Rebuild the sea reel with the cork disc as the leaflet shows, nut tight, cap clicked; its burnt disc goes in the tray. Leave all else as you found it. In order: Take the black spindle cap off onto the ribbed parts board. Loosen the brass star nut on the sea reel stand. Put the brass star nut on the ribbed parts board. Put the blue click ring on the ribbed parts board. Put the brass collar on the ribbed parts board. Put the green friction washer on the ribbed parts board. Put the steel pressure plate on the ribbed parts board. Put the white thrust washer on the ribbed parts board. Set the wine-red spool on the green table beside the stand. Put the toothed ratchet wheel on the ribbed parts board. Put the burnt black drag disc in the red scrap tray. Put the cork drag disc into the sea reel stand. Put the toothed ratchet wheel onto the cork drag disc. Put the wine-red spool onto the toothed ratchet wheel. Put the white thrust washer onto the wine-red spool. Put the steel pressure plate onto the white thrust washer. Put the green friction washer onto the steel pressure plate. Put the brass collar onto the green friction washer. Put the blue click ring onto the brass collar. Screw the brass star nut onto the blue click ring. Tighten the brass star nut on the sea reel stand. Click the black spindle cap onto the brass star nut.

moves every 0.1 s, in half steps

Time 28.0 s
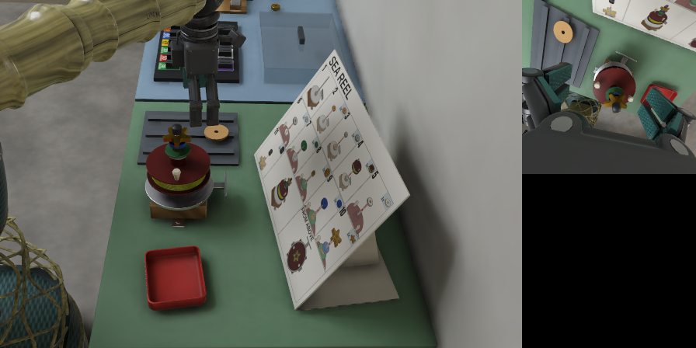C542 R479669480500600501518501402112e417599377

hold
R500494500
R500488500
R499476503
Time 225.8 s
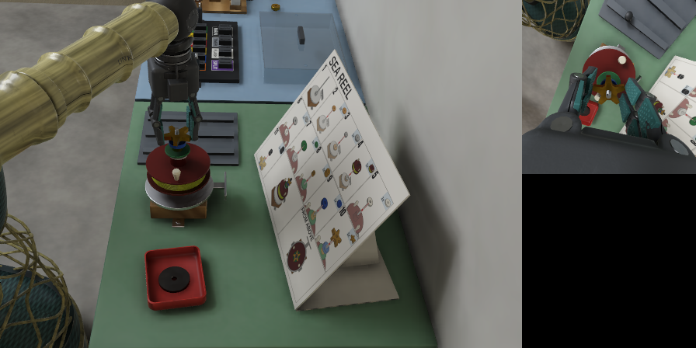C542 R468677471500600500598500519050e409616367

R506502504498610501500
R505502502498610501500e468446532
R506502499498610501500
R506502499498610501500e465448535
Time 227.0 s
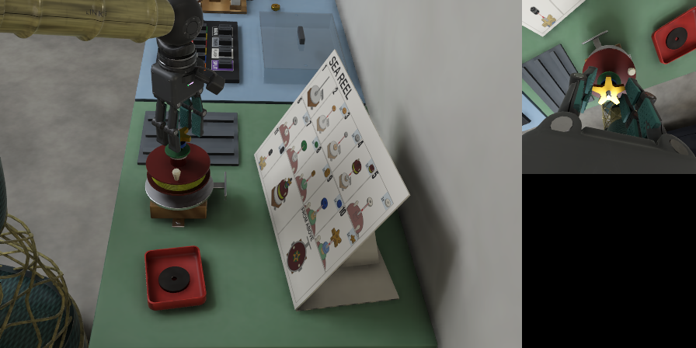C542 R470677469500600501431501427050e383581395

R495504498496608502500e455458581
R495504498496610502500e455460587
R496502500498584501500
R498502501498540501500
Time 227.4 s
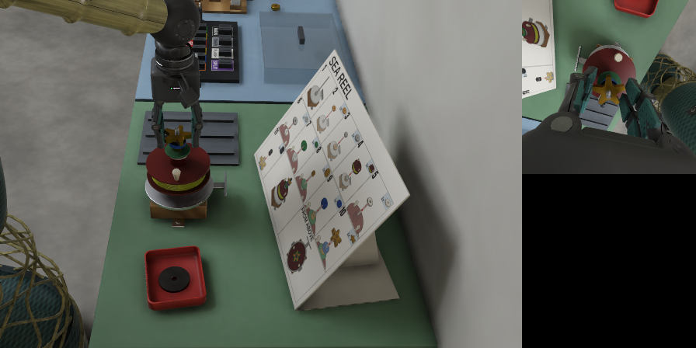C542 R469677468501600501400501494050e374573411

hold
hold
R500500500500500500500
hold
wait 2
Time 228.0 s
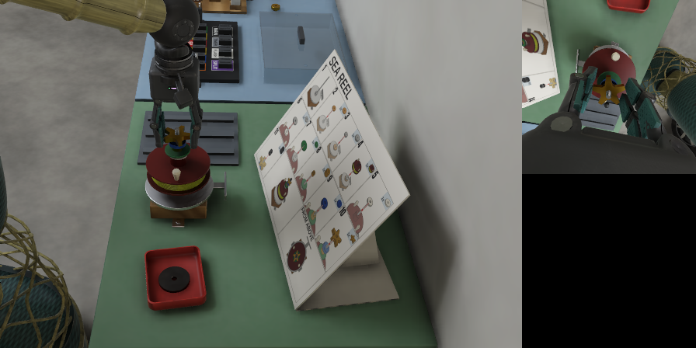C542 R469677468501600501400501500050e373572413

R501500502500498500514
hold
R500500500500500500500
hold
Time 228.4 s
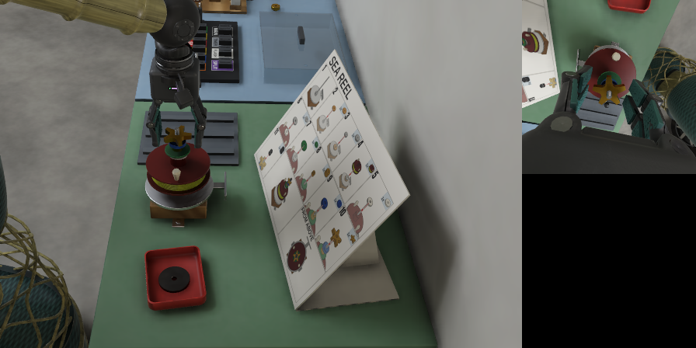C542 R469677468501600501400501499064e373573413

R500500500500496500500
R501500502498460501500
R503502503498418501500e539528439
R506504504500396500500
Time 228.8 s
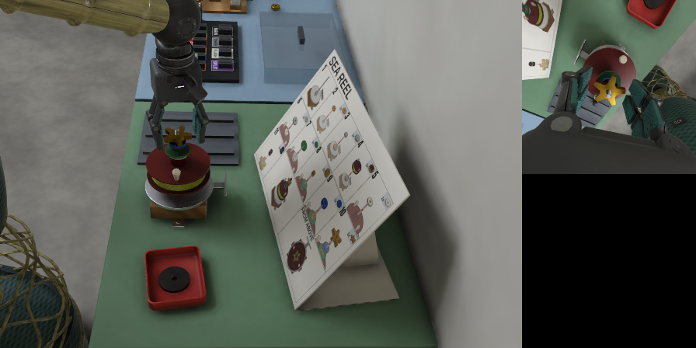C542 R469677469500600500409500459064e377575406

R506502504501392502500e552546418
R503498507500390500500
R503500507500390500500e548550431
R501500506500390500500e550554434
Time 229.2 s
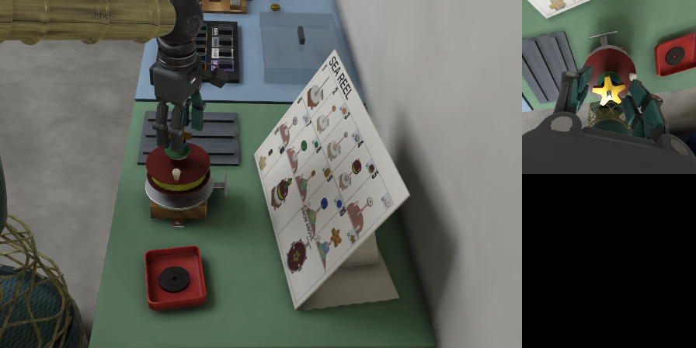C542 R470677470500600500469500405064e387585390

R501502506501392502500
R499500507501390502500e545554448
R497500508501390502500
R495500504501390502500e540556456
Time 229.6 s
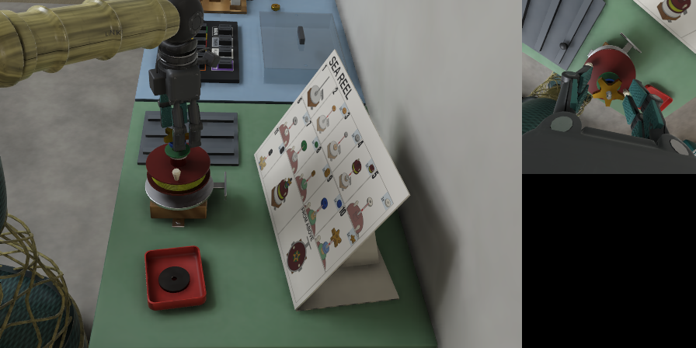C542 R470677471500600500550500414064e397597379

R493500505502390499500
R493500505502392499500e537554464
R493500503500390500500e538556466
R494502501501390502500e535556471
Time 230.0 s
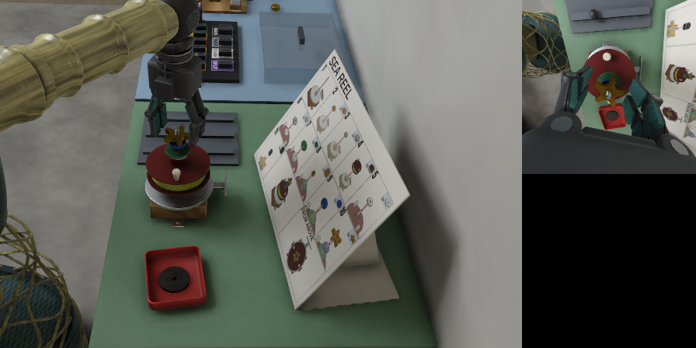C542 R468677472500600500598500479064e405609370

R493502499501390502500e533554475
R493500499500390500500e531554476
R495500498500390500500
R496500495500390500500e527552482
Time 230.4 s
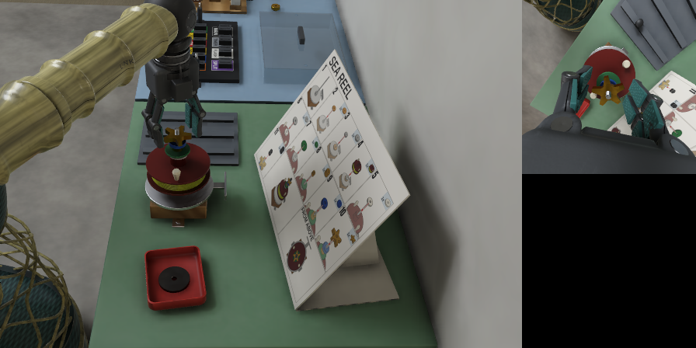C542 R467677471500600500581500559064e411620365

R496500495500390500500
R498502495500392500500e526552484
R499500494500396500500
R500500496501394502500e524550490
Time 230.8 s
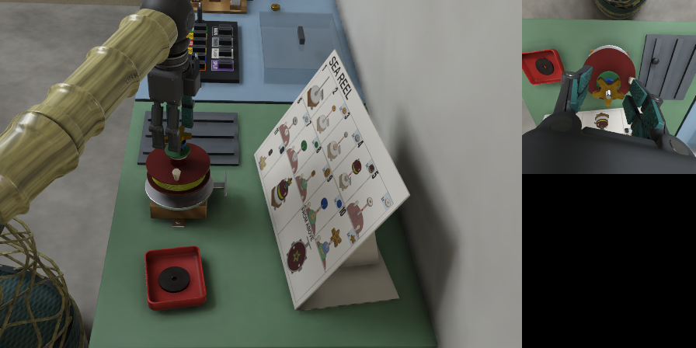C542 R467677470500600500513500599064e417631361

R500500496498396501500
R501502497500422500500e518536496
R500500500500466500500
hold
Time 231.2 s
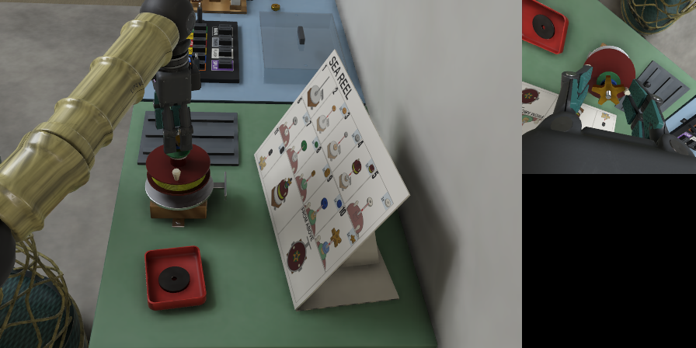C542 R467677469500600500469500595064e420639360

hold
R501498502500500500500
R500500500
R500500500500500500476
